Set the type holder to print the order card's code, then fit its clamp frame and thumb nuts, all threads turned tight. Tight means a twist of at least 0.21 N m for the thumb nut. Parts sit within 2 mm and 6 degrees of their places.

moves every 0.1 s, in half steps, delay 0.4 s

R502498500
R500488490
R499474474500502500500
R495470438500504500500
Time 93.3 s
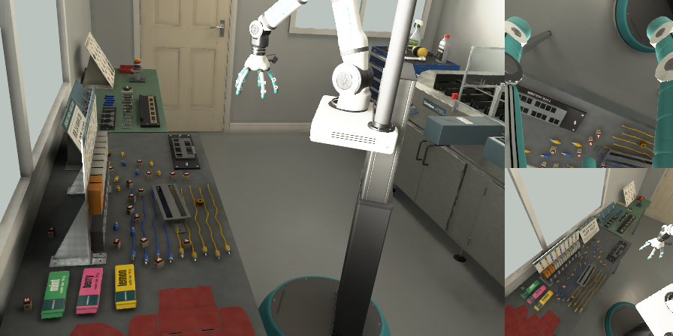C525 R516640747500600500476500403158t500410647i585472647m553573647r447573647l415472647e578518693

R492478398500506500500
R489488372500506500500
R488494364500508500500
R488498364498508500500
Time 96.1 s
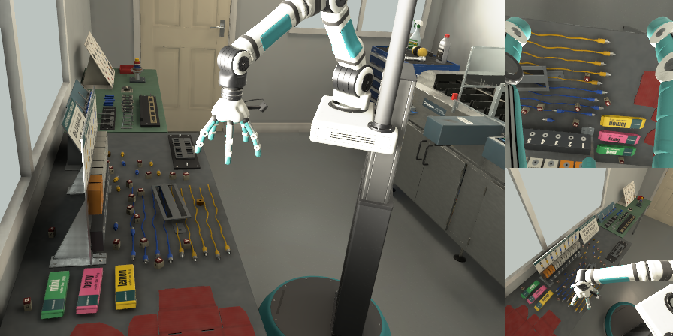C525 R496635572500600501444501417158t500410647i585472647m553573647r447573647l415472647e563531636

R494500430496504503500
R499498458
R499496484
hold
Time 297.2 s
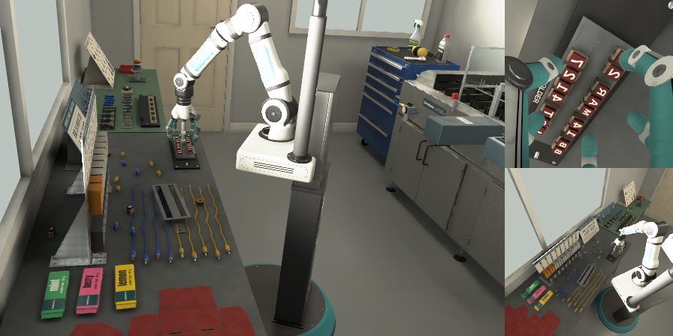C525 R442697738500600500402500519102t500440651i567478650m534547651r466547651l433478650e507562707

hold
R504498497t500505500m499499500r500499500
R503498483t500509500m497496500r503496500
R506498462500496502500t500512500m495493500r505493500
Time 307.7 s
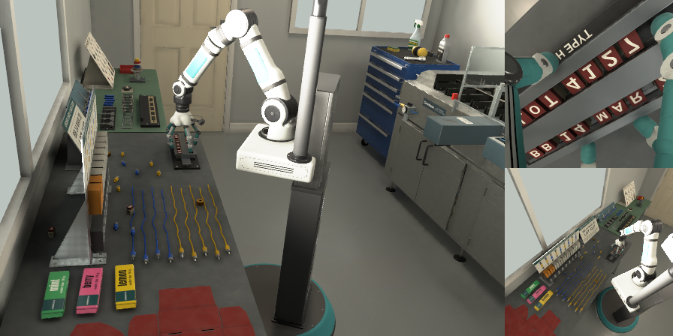C525 R440708749500600500402500478099t500442647i588471645m534546647r466546647l400468640e498569716

Ri502500499m502501500r499502500l499500499
R502496502t500495500i506498497m503504500r497504500l497499498
Rt500495500i514495492m504505500r497505500l495498496
R502494500i514495492m503505500l489496491
R502488500i515495490
R502474500l493498494
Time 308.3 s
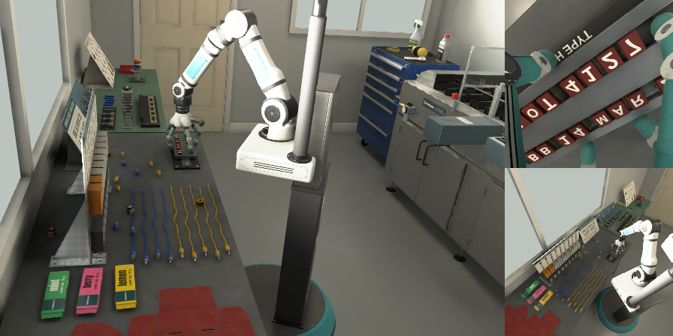C525 R440710748500600500402500478103t500440647i588471645m535547647r465547647l400468640e497569716

R504460501500502500500i507498495
R513452506500512500500i505499496l496499497
R522454512500522500500i504499497
R524472512500522500500i503499497
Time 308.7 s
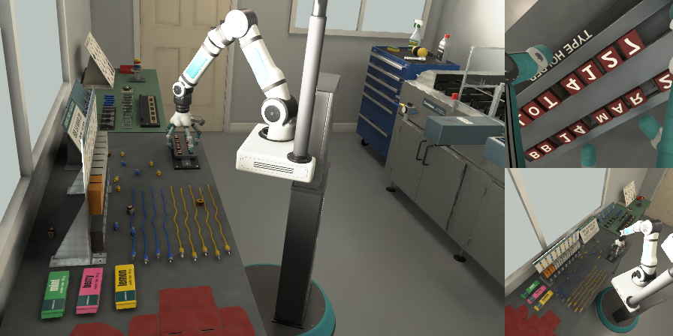C525 R440709748500600500402500478113t500435647i601467638m538552647r462552647l396466637e498569716

R518492509500518500500l496499496
R509502505500510500500l497499497
hold
hold
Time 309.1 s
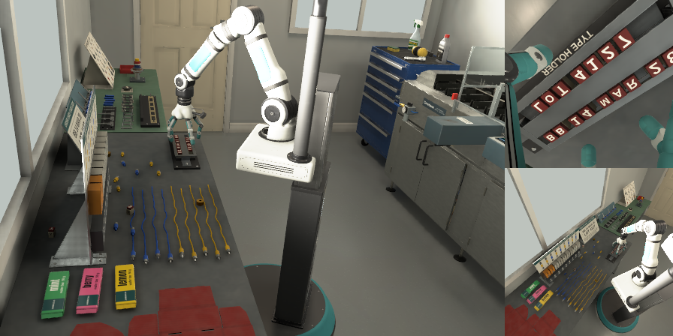C525 R442699750500600500401500487114t500435647i611464631m538553647r462552647l391465633e504565713

hold
Rt500499500i499500501m500501500r499501500l501500500
Rt500493501i493502506m504506501r496506501l507502506
Rt500484501i483506513m509513501r490513501l516505512
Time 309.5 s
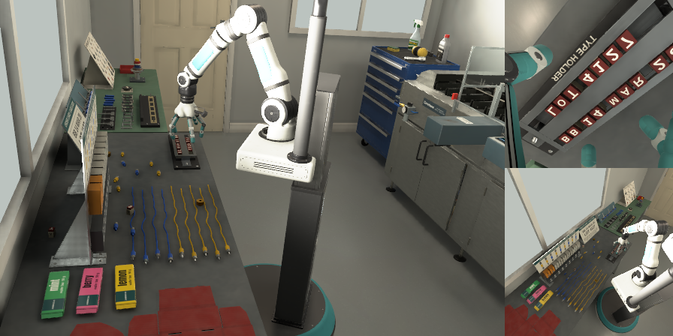C525 R444699751500600500400500495114t500435647i613463629m538553647r462552647l388464630e506564713

Rt500479500i476508516m513518500r488517500l523507515
Rt500483499i479507513m511515499r489515499l521507512
hold
Rt500495499
Rt500498500
hold
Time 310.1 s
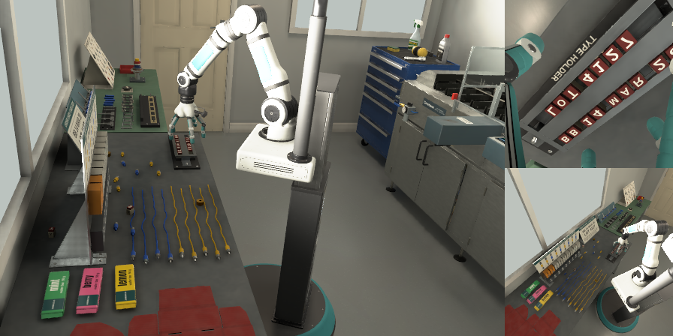C525 R444699751500600500400500495142t500420648i599468639m546564648r454564648l401468639e506564713

R505498493500496500500t500509500i496501500m498497500r502497500l505502501
R508498476500486500500t500513500i493502500m496494500r504494500l508503501
R515498447500464500500i490503500m494492500r506492500l510503501
R524498408500440500500t500508500i490503500m494492500r506492500l510503500
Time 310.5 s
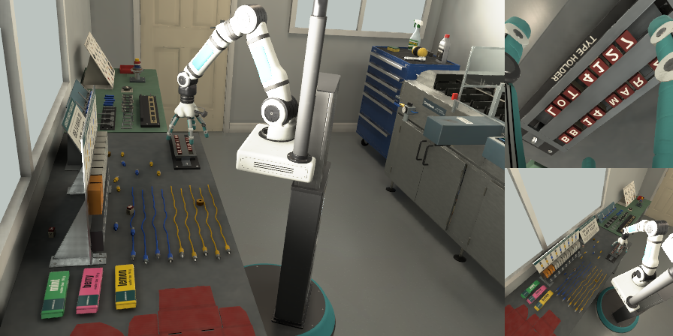C525 R444699751500600500400500495158t500410646i587472646m553573647r447573647l414472646e506564713

R530498383498426500500t500506500i490504500m494491500r507491500l510503500
R532498372498418500500t500505500i490503500m494491500r507491500l510503500
R532498372498416500500t500504500i490503500m494491500r507491500l510503500
R532498372498416500500t500505500i490503500m494492500r506491500l510503500
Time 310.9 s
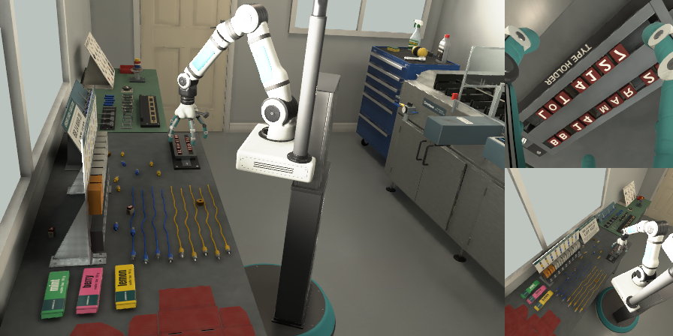C525 R446699745500600500402500482148t500421647i579474647m549567647r451567647l421475647e507563710

R532500372498418500500t500506500i490503500m493492500r507491500l510503500
R532500372498418500500t500507500i490504500m493491500r507491500l510503500
R532498372498416500500t500508500i490504500m493491500r507491500l510503500
R532498372498416500500t500508500i489504500m494491500r507491500l510504500
